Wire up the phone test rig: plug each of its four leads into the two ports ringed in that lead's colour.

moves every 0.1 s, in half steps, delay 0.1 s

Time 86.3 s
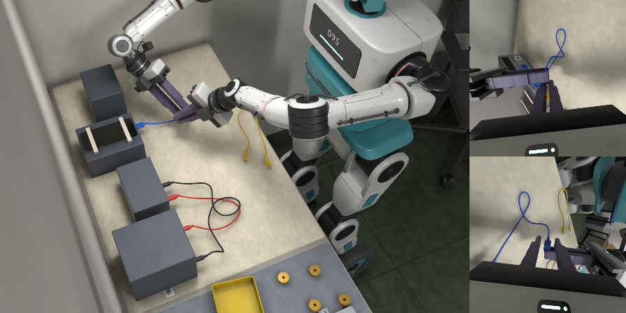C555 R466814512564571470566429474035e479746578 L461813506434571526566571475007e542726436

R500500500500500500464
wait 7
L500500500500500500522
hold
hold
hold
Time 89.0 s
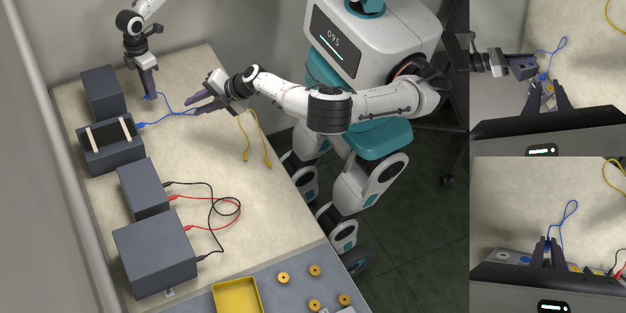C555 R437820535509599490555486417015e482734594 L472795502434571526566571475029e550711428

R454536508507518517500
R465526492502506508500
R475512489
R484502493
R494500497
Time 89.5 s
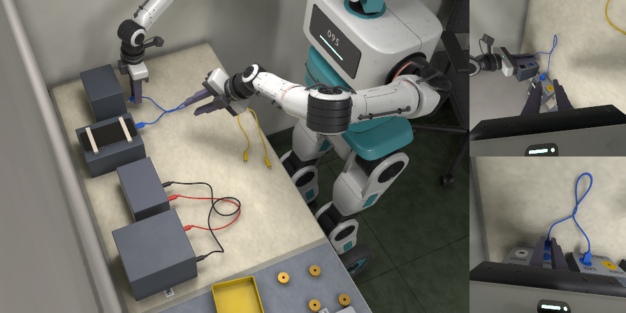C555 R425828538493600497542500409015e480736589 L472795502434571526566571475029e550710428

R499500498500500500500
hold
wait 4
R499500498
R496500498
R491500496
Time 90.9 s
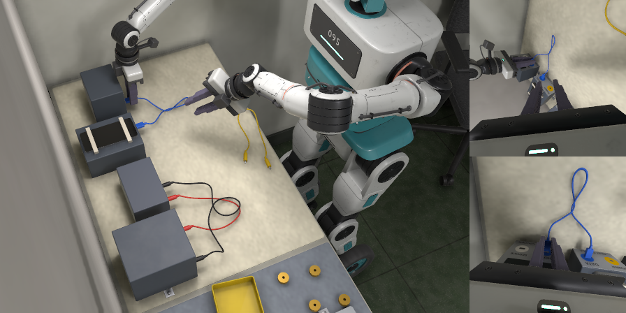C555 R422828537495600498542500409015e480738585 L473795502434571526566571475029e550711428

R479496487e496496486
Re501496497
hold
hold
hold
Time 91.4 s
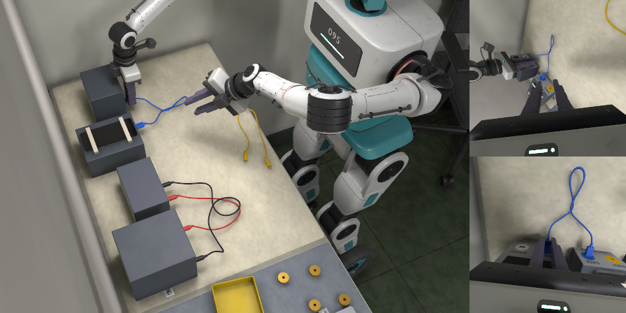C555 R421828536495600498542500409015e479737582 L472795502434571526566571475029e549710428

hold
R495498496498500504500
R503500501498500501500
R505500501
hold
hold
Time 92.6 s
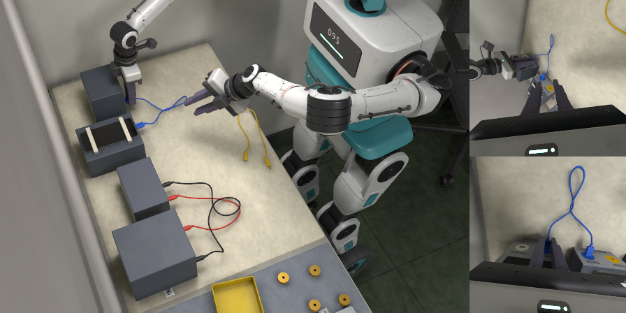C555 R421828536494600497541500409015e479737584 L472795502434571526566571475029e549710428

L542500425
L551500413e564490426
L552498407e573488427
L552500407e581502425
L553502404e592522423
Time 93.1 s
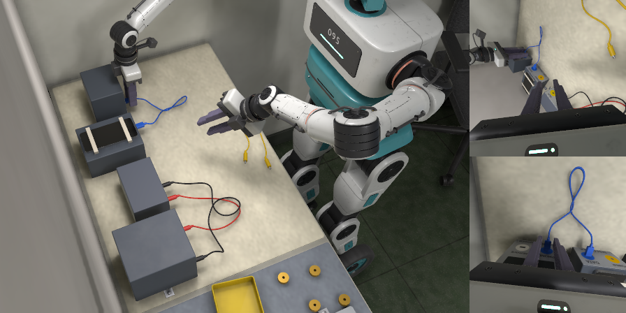C555 R421828536495600497541500409029e479737584 L484795482434570526566571475029e564709410

R504498500 L553502404e605534425
R515480503502496499500 L551502405e609532437
R532462503501492497500 L548500412e605524453
R556460488497482499500 L539500431e584520470
R578472471496472500500 L525500455e559518482
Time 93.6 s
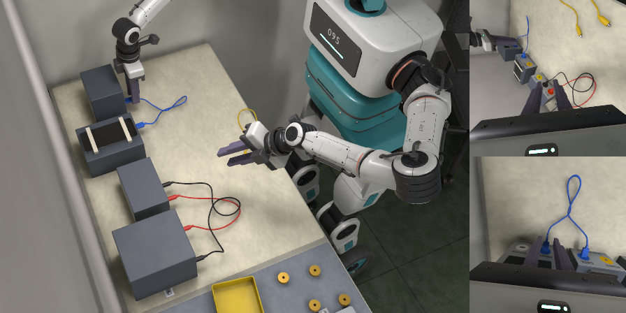C555 R425824536495600498544500410029e480734588 L498795456434571526566571475029e592716392

R588486460496466498500 L512500477e528510493
R591496454496464498500 L502500492e508502498
R592502451495464499500 Le498498501
R592502451495464499500
R592500451495462499500
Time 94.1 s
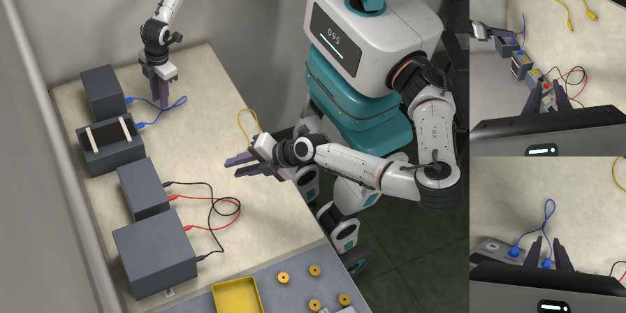C555 R449820526497600492569497428029e482731596 L501795450434571526566571475029e601719389

R594500450495462499500
R592502451495464499500e494496482
R592502451495464499500
R590500452495464499500
R592500451494464501500
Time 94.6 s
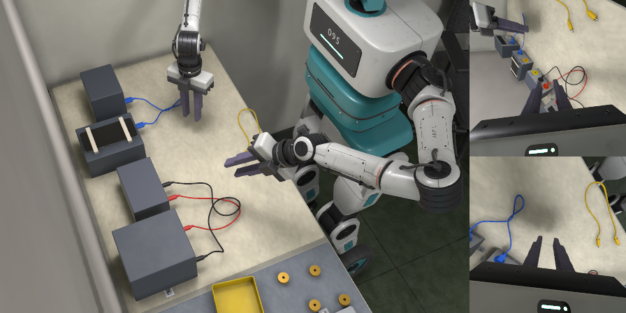C555 R474820513500599487590494457029e481730592 L501795450434571526566571475029e600719389

R591500450492464502500
R592502451492464502500e491500452
R593502453492464502500
R592500451492464502500
R592502451494462501500
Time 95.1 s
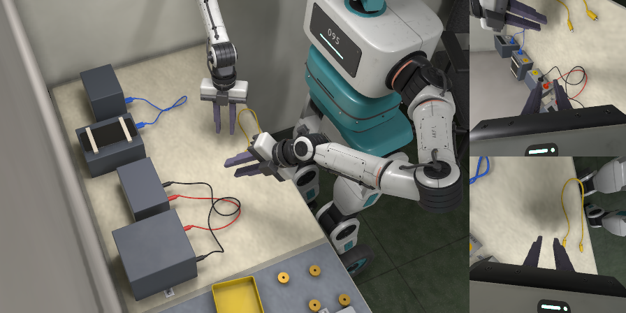C555 R499820499503598482599495490029e479731581 L501795450434571526566571475029e600719389

R590504452492462502500
R589512453492464502500e503512426
R583520456492468502500e505514425
R563520468495476503500e506520443
R541516479497484502500e503514466
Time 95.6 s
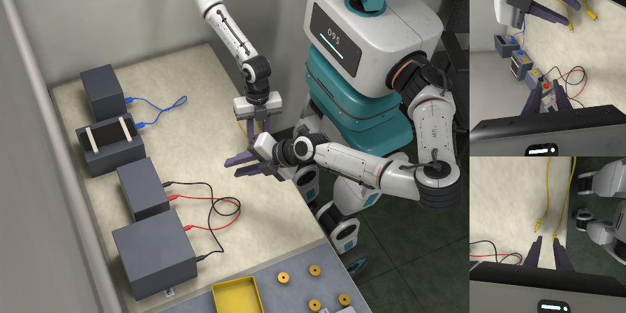C555 R524823486507597477597499525029e478734561 L501795450434571526566571475029e600719389

R519508489496492500500
hold
hold
hold
hold
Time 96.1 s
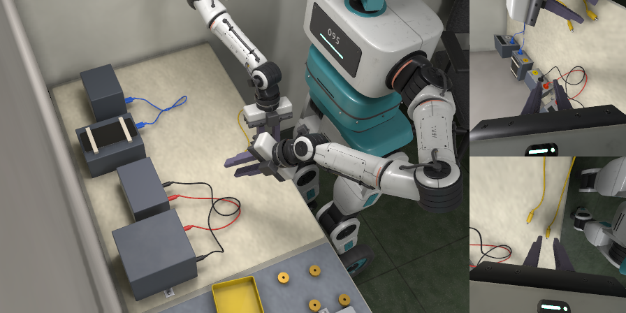C555 R529825484508597475595500532029e479737556 L501795450434571526566571475029e600719389

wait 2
R500518500500498500500
R500536500
R500542500
R500538500
R501530502
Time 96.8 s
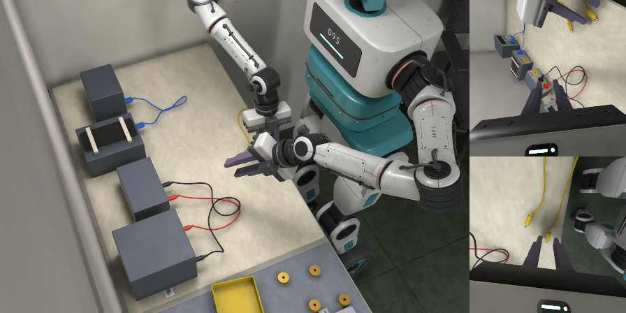C555 R529831484509597475594500533029e480741556 L501795450434571526566571475029e600719389

R501524502
hold
R500504500
hold
R500500500500500500470
hold
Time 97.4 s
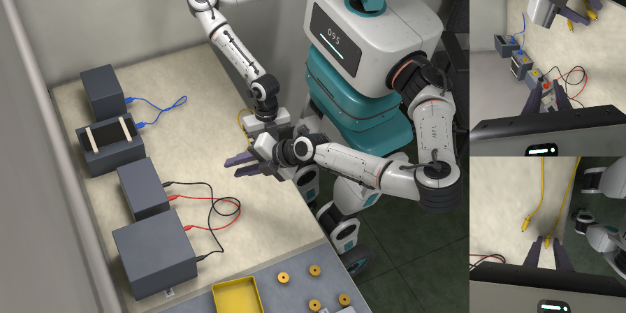C555 R529837484509597475594500533029e480744555 L501795450434571526566571475029e600719389

hold
hold
hold
hold
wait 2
R497472499502504499500
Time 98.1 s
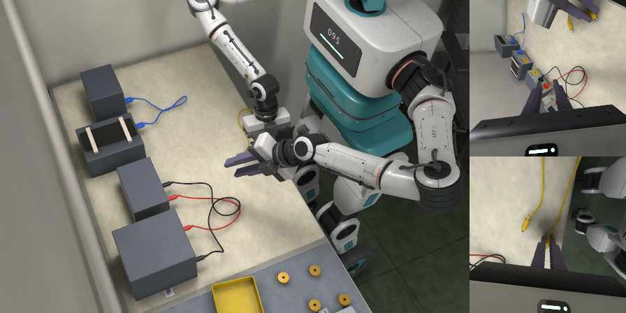C555 R529837484509597475594500533011e480744555 L501795450434571526566571475029e600719389

R492442498503510501500
R472422495503524501500e495448507
R455414494504536500500
R438414492506546499500
R424424489507554500500
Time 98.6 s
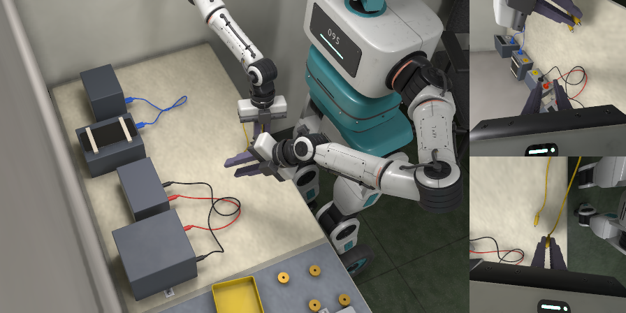C555 R522818483504597477599499512011e479734558 L501795450434571526566571475029e600719389

R409450486504556502500
R399474485501556502500e498480517
R391490484499556503500
R389498484499556503500
R389502484500554504500
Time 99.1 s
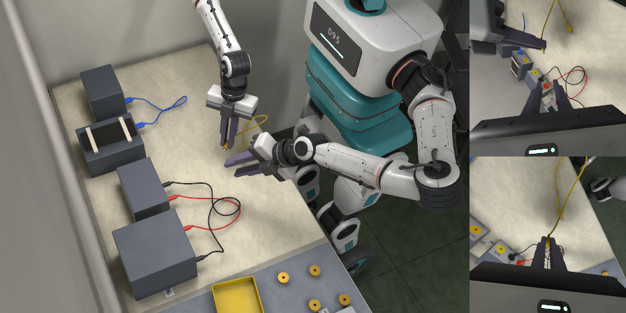C555 R495809479491598481591500460011e479727562 L501795450434571526566571475029e600718389

R390508485499554505500
R397526486496556505500e502512483
R405546488496556505500e503522473
R414562487494552506500e504532470
R423568487494546506500
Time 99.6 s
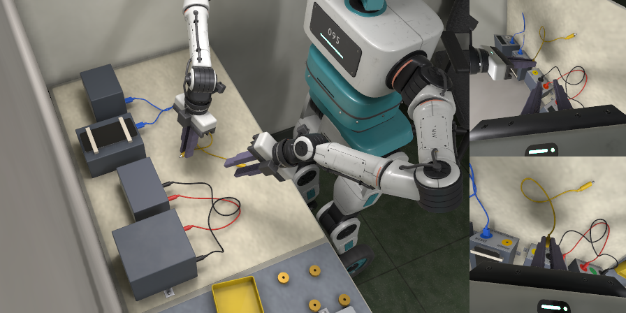C555 R467816475480597487558501419011e479731557 L501795450434571526566571475029e600719389

R441556486494530506500
R459540485498514504500
R471522487
R481508490
R490502494
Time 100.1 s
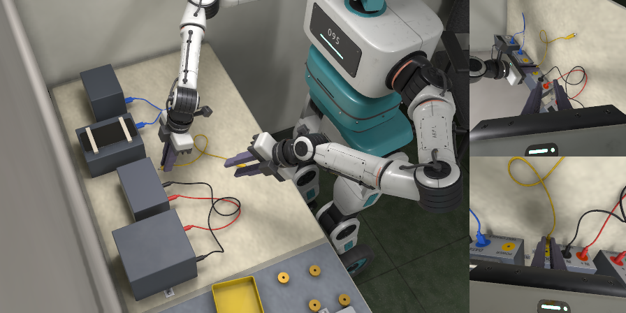C555 R454827471475596489541500409011e481739550 L501795450434571526566571475029e600719389

hold
hold
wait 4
R498498497
R494498494
R492498493
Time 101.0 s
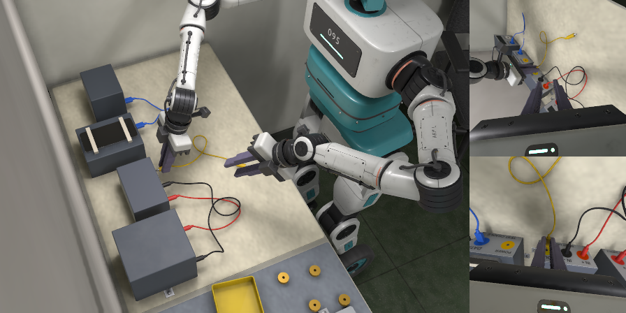C555 R453827471475596489542500409011e481740549 L501795450434571526566571475029e600719389

R490500494
R485500495
R483498494
R477496492
R474496492
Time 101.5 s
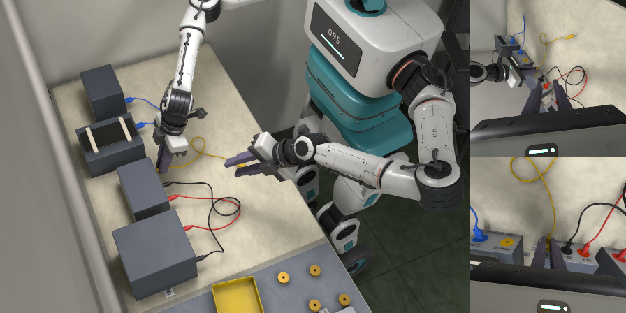C555 R451827470476596489542500409011e482740547 L502795450434571526566571475029e600719389

R476496495
hold
hold
R493498500498500504500
R504500502499500503500
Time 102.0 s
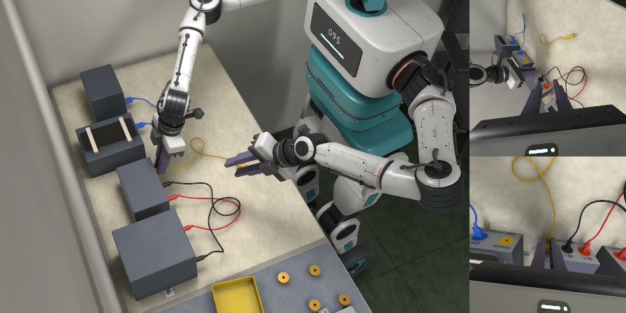C555 R450827469477597489542500409011e482741546 L502795450434571526566571475029e600719389

R506500503500500500500
hold
hold
R500498500500500500500
hold
hold
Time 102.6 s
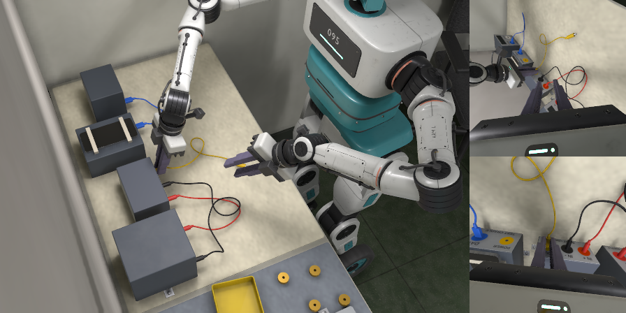C555 R450827469476596489542500409011e481741547 L501795450434571526566571475029e600719389

hold
R501498502500500500515
hold
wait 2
R506494503502498499500
R520474507503492498500
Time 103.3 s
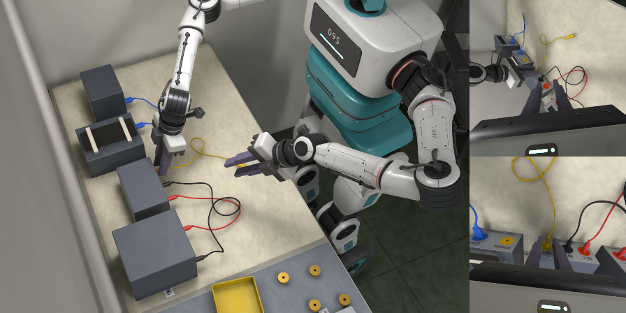C555 R450826469476596488542500409026e481741548 L501795450434571526566571475029e600719389

R537460511505478497504
R549464513507460496500
R554478513510448494500
R550492510512442493500
R549500509510440494500e498492508
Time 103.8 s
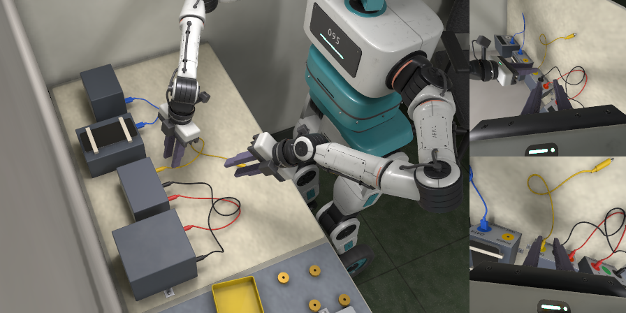C555 R460819472482598488565503424030e480736553 L501795450434571526566571475029e600719389

R549504509509440495500e499492505
R547504510509442495500
R547504510508442493500
R548502507505440493500
R548502507503440494500
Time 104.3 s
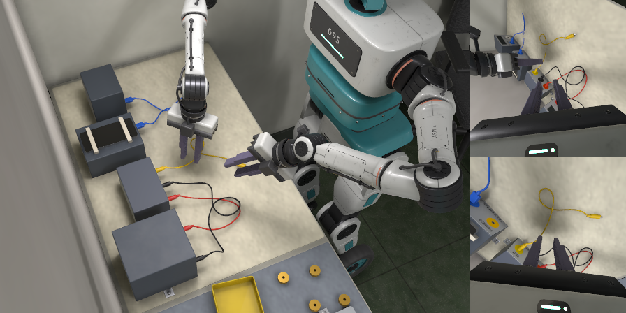C555 R473819475493599490596504472030e479735555 L501795450434571526566571475029e600719389

R547504510503440494500
R547502510500440493500e499500505
R547502510499440494500
R546502508497440495500
R548502507496440493500
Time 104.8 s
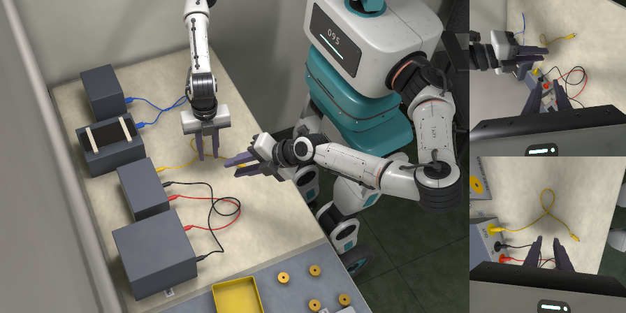C555 R486820477505599490596498529030e479736557 L501795450434571526566571475029e600719389

R547504510496440493500
R547508510495442491500
R546512508493442492500e500510504
R543514507492442493500e501512502
R542516508489442493500e501514502
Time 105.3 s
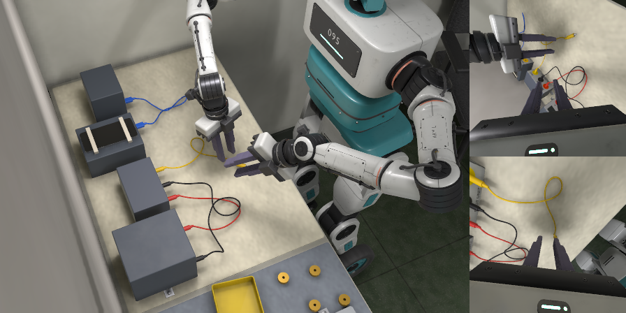C555 R499822479516598491565496576030e479740558 L501795450434571526566571475029e600719389

R539516507492448493500e502518499
R528512505493462495500e502516499
R517506502495476496500
R508502502
R503502501500498500500
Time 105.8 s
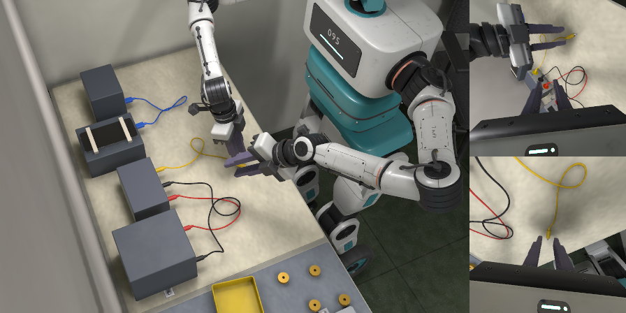C555 R508825481525597493529500596030e479743558 L501795450434571526566571475029e600719389

hold
hold
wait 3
R500516500
R503534501500502500500
R504542500
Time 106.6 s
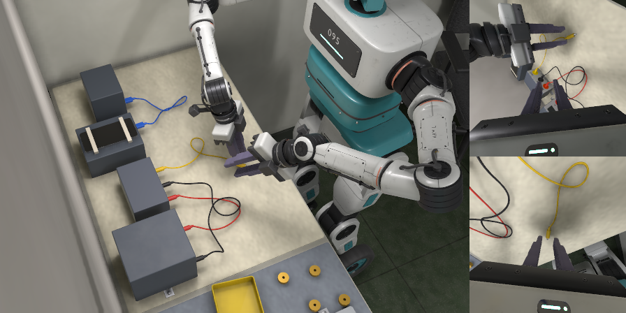C555 R508827481525597493528500596030e480744558 L501795450434571526566571475029e600719389

R503538501
R503530501
R500524500
R498514501
hold
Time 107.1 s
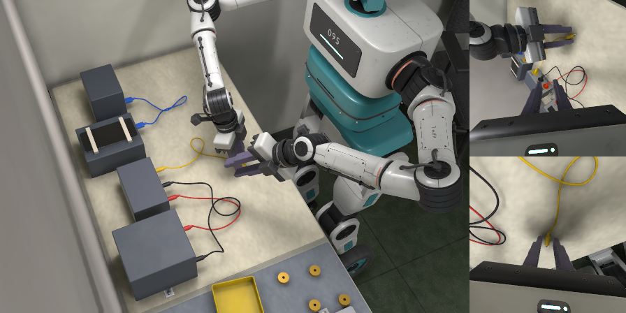C555 R509836481525597493529500596030e481749557 L501795450434571526566571475029e600719389

R500500500
R500500500500502500470
hold
hold
hold
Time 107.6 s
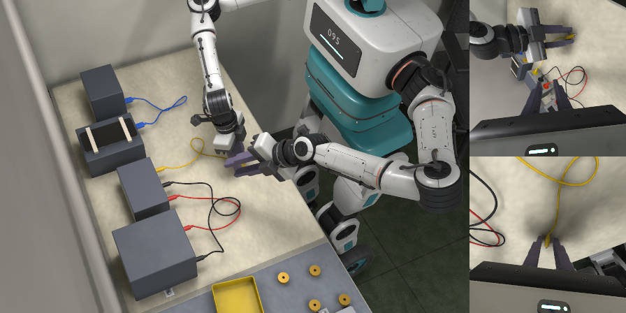C555 R509837481525597493530500595030e481750557 L501795450434571526566571475029e600719389

hold
hold
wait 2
R498472501501506502500
R494446501501514502500e492464507
R481432504505532504500
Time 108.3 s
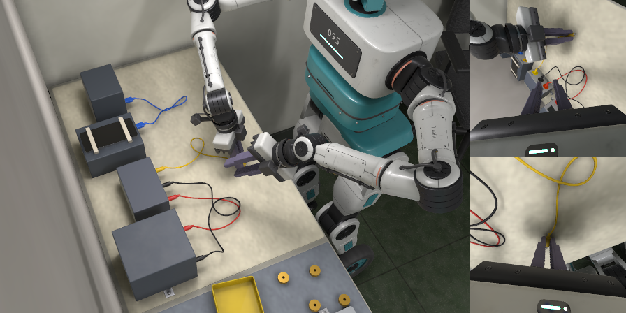C555 R509834481524597492531500595011e480749558 L501795450434571526566571475029e600719389

R468430509510550506500
R459434510510558506500
R458446511510560506500
R454456513508560507500
R450464513507560508500e497468518
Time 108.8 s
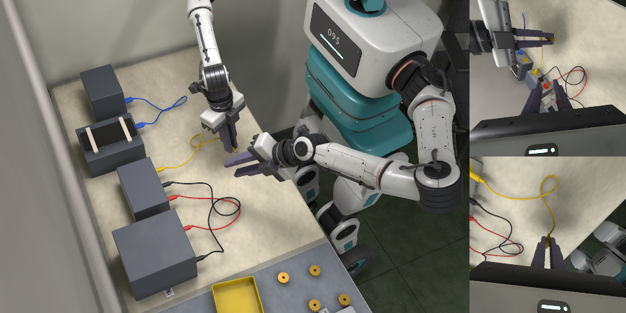C555 R500817483515598490570496572011e478737563 L501795450434571526566571475029e600719389

R443480517507562508500e499472522
R438492517504562507500e499484519
R436498517501562506500e500490523
R434500518501560506500
R432500519500560507500
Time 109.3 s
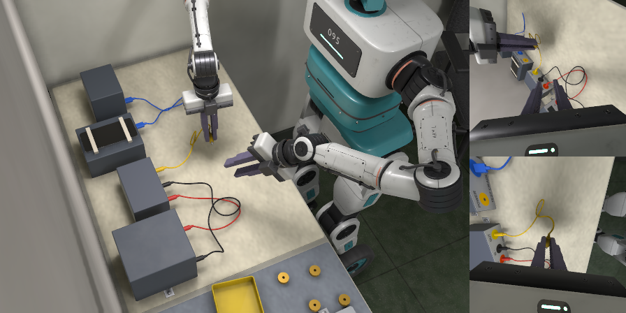C555 R485812488503599489598499521011e478731569 L501795450434571526566571475029e600719389

R434500518498562508500
R435500519497562506500
R437502518495562507500
R438508517492560507500e501498518
R440516516492560507500
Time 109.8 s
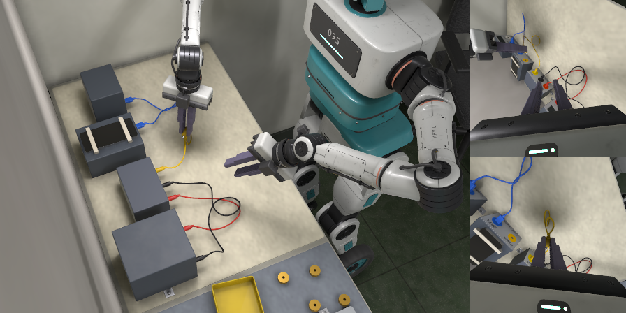C555 R467812493490599489593505463011e478731574 L501795450434571526566571475029e600719389

R444528514490560506500
R448540514487560505500
R448544514487560505500
R450544510488556507500
R458540499491536505500
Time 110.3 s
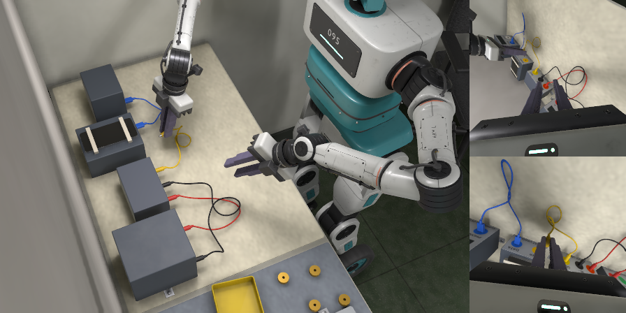C555 R451820497479597488557502418011e478736577 L501795450434571526566571475029e600719389

R463532489497516502500e499514475
R471518489498506501500
R481506490
R490500494
hold
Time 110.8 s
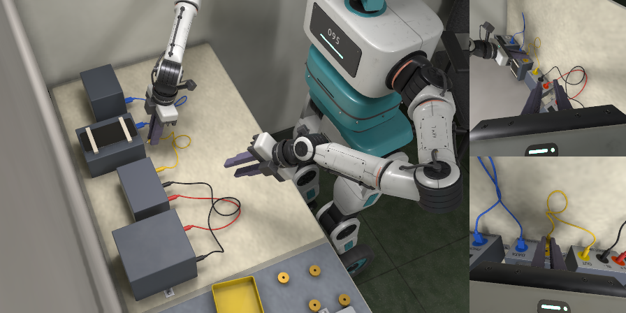C555 R442827495475596488542500409011e478740572 L501795450434571526566571475029e600719389

hold
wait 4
R497500499
R494500497
R490500494
R488500495
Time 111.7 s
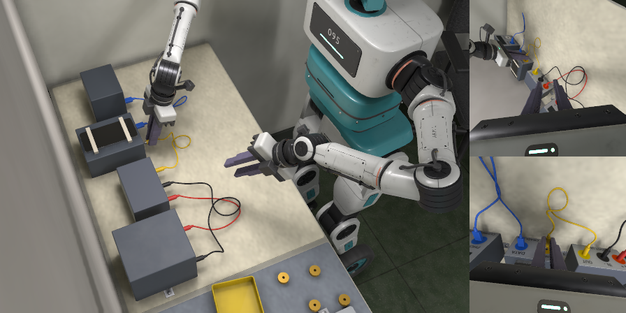C555 R441827495475596488542500409011e478740571 L501795450434571526566571475029e600719389

R487498494
R482496492
R479496491
R477496492
R481494495
